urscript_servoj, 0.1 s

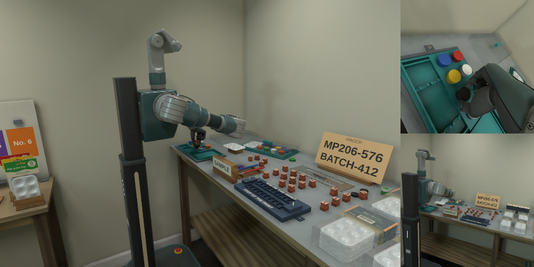R joints 68 -3 -94 112 -148 92 -98, 339 236 41, 0 0 -100, 86 50 0, 18, tips 15 24 124, 15 69 126, 7 44 67, -10 41 59, -22 40 54. Torso joints 636. Base. Camera -270 -1091 488, 42 87 -25, 90 -44 -4
servoj([1.1917, -0.0606, -1.6377, 1.9598, -2.5832, 1.6085, -1.7033])
rq_move(208)
set_thumb([0.015, 0.024, 0.124])
set_index([0.015, 0.069, 0.126])
set_middle([0.007, 0.044, 0.067])
set_ring([-0.010, 0.041, 0.059])
set_little([-0.022, 0.040, 0.054])
set_torso([0.636])
set_base([0.000, 0.000, 0.0000])

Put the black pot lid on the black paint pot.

rq_move(202)
set_thumb([0.015, 0.022, 0.124])
set_index([0.015, 0.071, 0.126])
set_ring([-0.010, 0.040, 0.059])
set_little([-0.021, 0.040, 0.054])
set_base([0.000, 0.000, -0.0001])
